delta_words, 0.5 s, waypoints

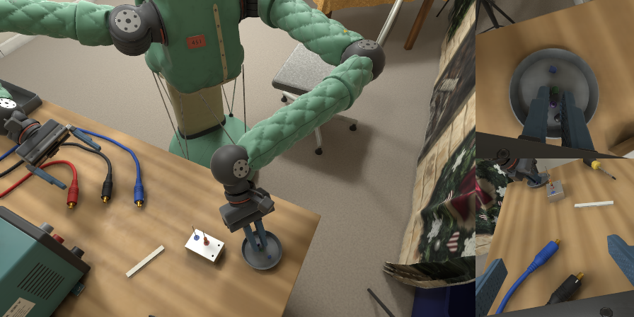R -408 574 436, 82 42 -40, -47 8 -88, 110. L 24 683 276, 27 83 -49, -88 1 -48, 14. Camera 704, -3 79 61, 100 4 0

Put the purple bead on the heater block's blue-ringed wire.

R right 0 tipaway 0 L away 1 tipaway 0 close 5
